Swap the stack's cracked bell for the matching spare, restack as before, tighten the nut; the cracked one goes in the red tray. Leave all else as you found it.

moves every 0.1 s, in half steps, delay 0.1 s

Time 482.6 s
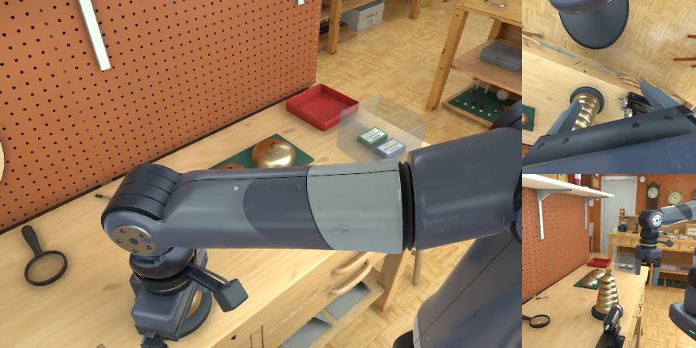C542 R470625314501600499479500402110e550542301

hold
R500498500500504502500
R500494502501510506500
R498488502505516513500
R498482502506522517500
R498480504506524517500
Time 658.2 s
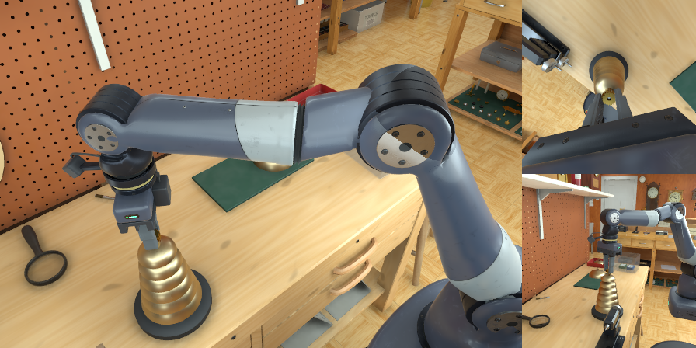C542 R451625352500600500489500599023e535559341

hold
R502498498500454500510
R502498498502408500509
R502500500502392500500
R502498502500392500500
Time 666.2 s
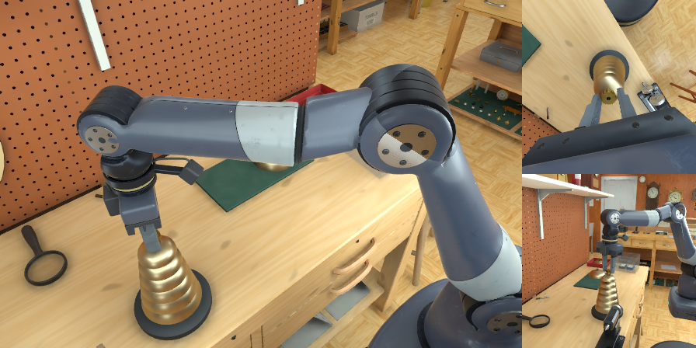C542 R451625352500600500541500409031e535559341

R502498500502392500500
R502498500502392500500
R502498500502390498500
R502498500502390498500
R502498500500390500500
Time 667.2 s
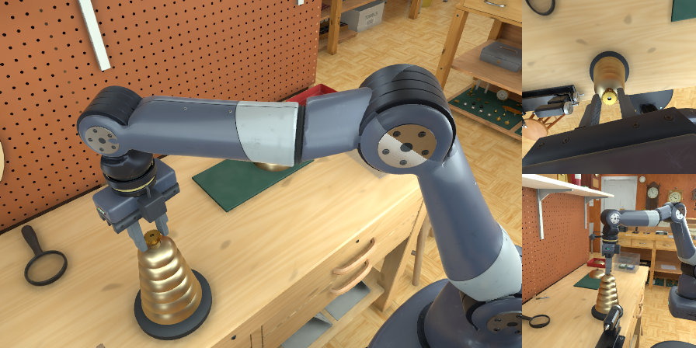C542 R451625352500600500560500580031e535559341

R502498500500566500500
R502498498498602502500
R502498498498610502500
R502498498498610502500
R502498498498612502500
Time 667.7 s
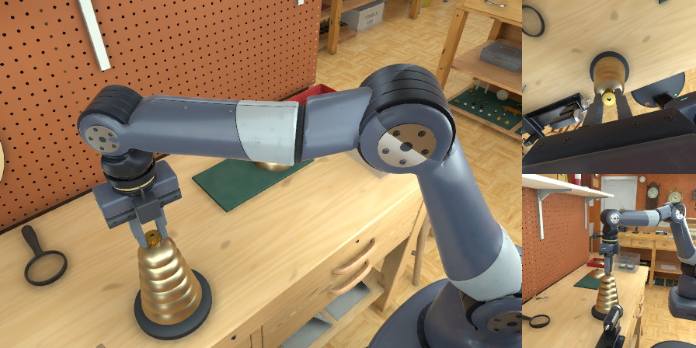C542 R451625352500600500589500545024e535559341

R500498498498610502500
R500498498498612502500
R500498498498608502500
R500498498498610502500
R500498498500610504500
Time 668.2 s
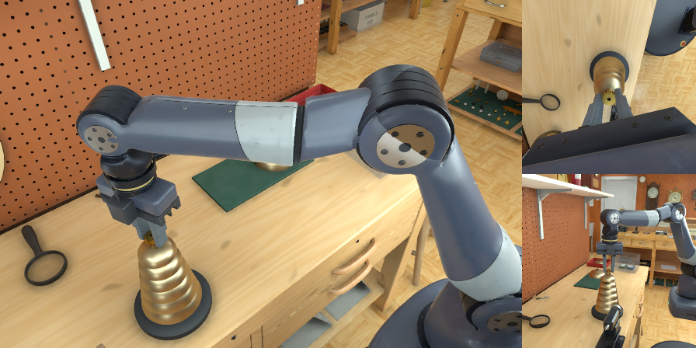C542 R451625352501600500584500445024e535559341

R500498498500610504500
R498498498500612502500
R498498500498610502500
R498498500500612504500
R498498500500612504500
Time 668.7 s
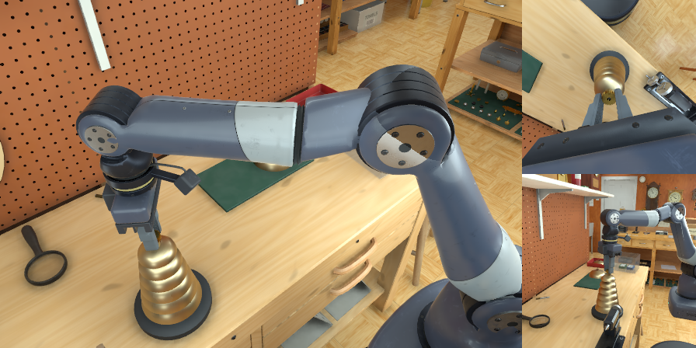C542 R451625352501600500495500400024e535559341

R498498500500610502500
R500498500498610502500
R500498500498610504500
R500498500500612504500
R500498500500608502500
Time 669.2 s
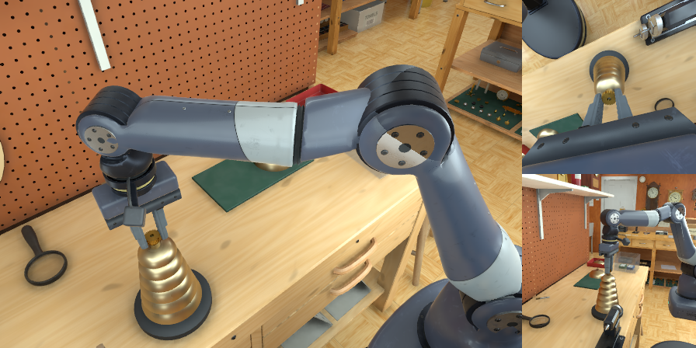C542 R451625352501600500411501455024e535559341

R500498500500610502500
R500498500500610504500
R500498500500608504500
R500498500500610504500
R502498500500610502500
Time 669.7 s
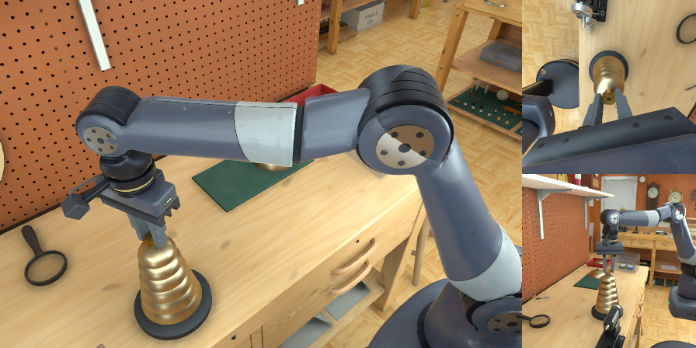C542 R451625352501600500416500554024e535559341

R502498500500608502500
R502498500500602502500
R502498500500564502500
R502498500500522502500
hold
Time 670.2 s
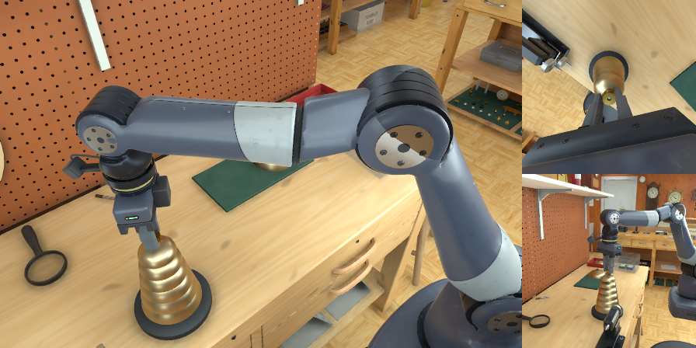C542 R451625352501600500489500599024e535559341

hold
R502498500500452502510
R502498500500406500508
R502498500502394500500
R502498500502392500500
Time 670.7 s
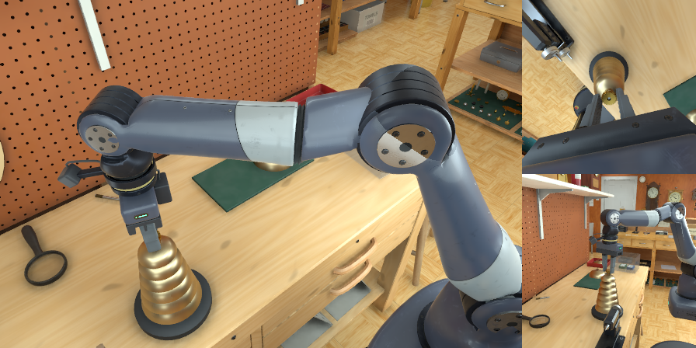C542 R451625352500600500458500591032e535559341

R504498500500390500500
R502498500500390500500
R502498500502392500500
R502498500502390498500
R502498500500390498500
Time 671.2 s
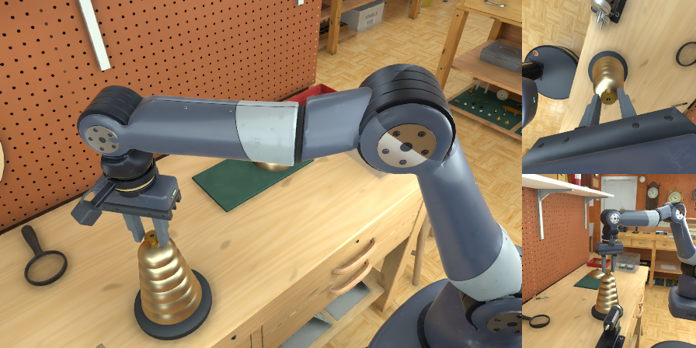C542 R451625352499600500400499510032e535559341

R502500500500392500500
R504500500500392500500
R504498500502390500500
R502498500502390500500
R502498500502392498500
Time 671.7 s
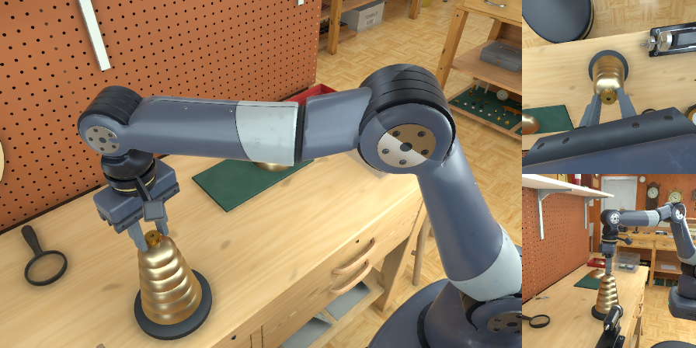C542 R451625352500600500443500418032e535559341

R502498500500392498500
R502498500500390500500
R502498500502392500500
R502498500502390500500
R502498500502390498500
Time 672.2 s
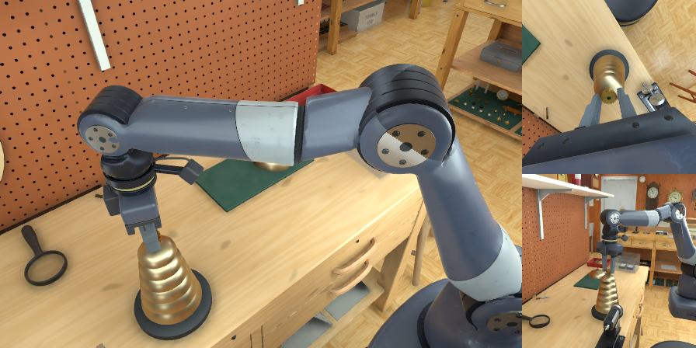C542 R451625352500600500541500409032e535559341

R504498500500390498500
R502500500500390500500
R502500500502390500500
R502498500502390500500
R502498500500390500500
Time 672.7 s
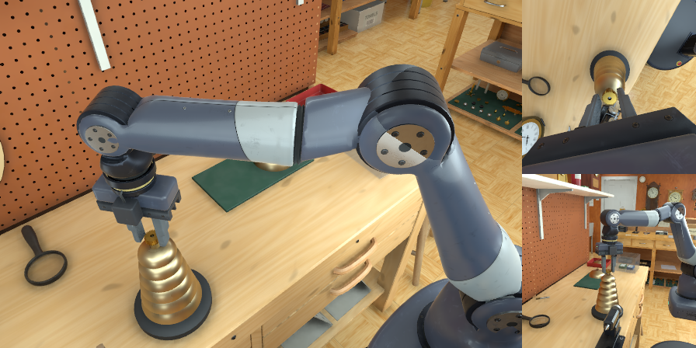C542 R451625352500600500599500489032e535559341

R502498500500390500500
R502498500502392500500
R502498500502390500500
R504498500500404500484
R504498500500482500500
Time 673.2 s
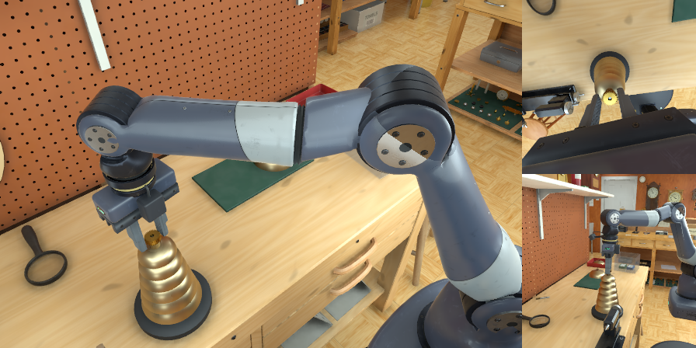C542 R451625352500600500559500581032e535559341

R502498500500566500500
R502498498500604500500
R502498498500610502500
R502498498498612502500
R500498498498610502500
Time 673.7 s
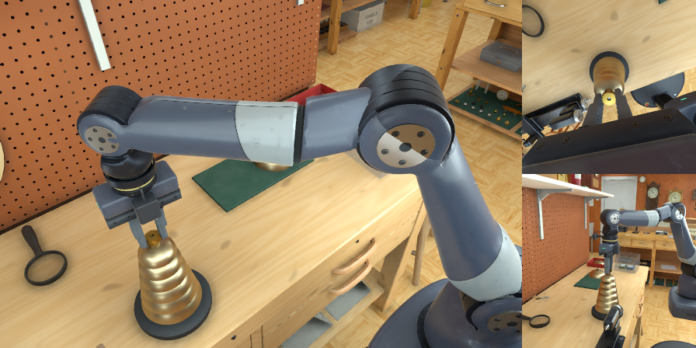C542 R451625352500600500589500545023e535559341

R500498498498612502500
R500498498498610502500
R500498498498610502500
R500498498500612504500
R498498498500610504500
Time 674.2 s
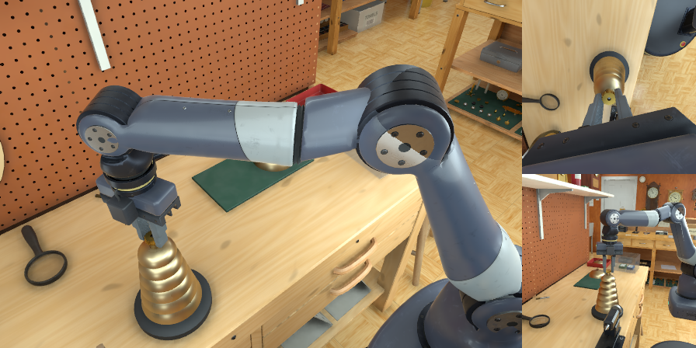C542 R451625352501600500584499445023e535559341

R498498498498612502500
R498498498498612502500
R498498500500610504500
R500498500500608504500
R500498500500612502500
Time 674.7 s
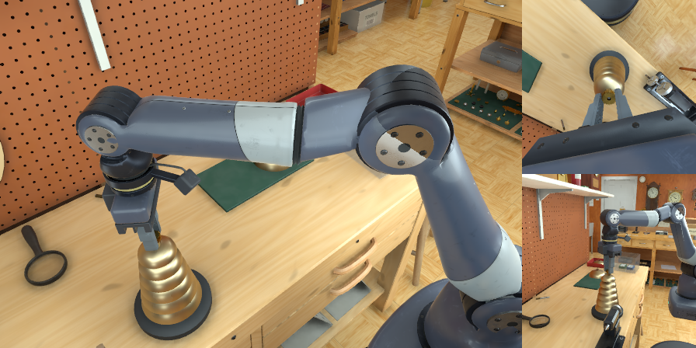C542 R451625352501600500496500400023e535559341

R500498500498610502500
R500498500498610502500
R500498500500610502500
R500498498500604502500
R500498498500582502500
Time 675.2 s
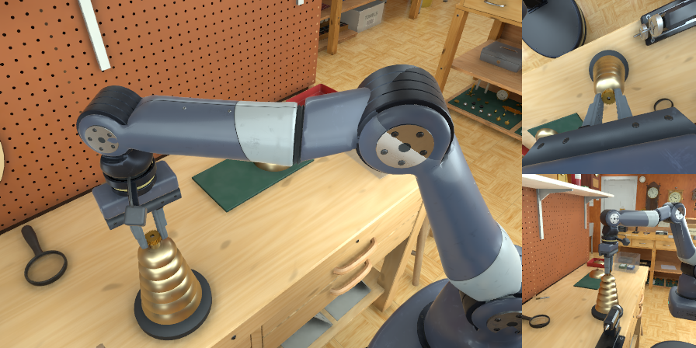C542 R451625352501600500412501453023e535559341

R502498500500460500500
hold
hold
hold
hold
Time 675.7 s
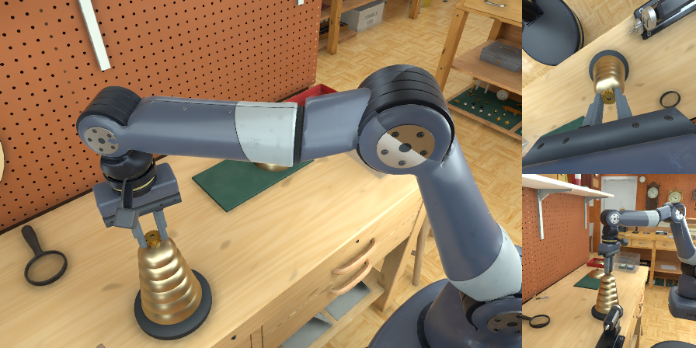C542 R451625352501600500410501456023e535559341

R502498500500516500490
R502498500500534500500
R502498500500542500500
R502498500500542502500
R502498500500544502500
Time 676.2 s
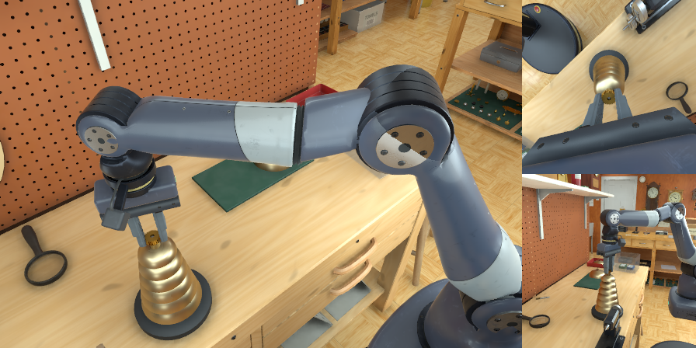C542 R451625352501600500403501474023e535559341

R502498500500542500500
R502498500500526500500
hold
hold
R502498500500504502515
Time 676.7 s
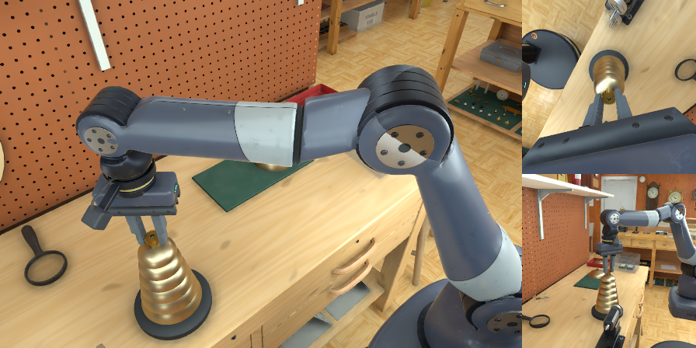C542 R451625352501600500400501500023e535559341

R502496500
R502482500
R502462500500500500513
R504442500
R504430500500500502515
